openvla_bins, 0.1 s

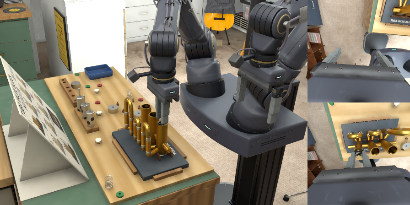R 25 42 1085, -1 88 48, -44 -44 79, 21. L 256 12 936, -1 88 48, -44 -44 79, 110. Base. Camera 1583, 1 -88 -48

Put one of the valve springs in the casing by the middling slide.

128 129 129 128 128 128 44 128 128 128 128 128 128 255 128 128 128
